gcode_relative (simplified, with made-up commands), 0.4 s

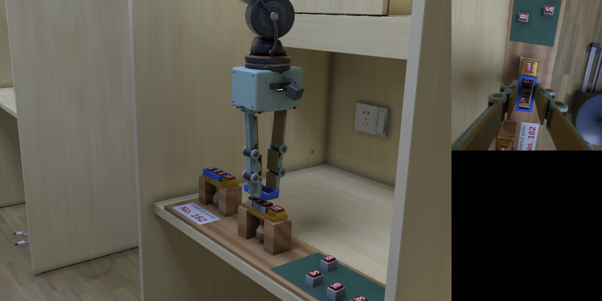R 738 -380 894, 0 0 -100, -100 -1 0, 34. Camera 81 -1208 1258, 54 80 -27, 83 -56 0

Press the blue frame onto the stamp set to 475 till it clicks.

G91 G1 X0.1 Y-0.3 Z-8.5 A0.0 B0.0 C0.0 S20.1
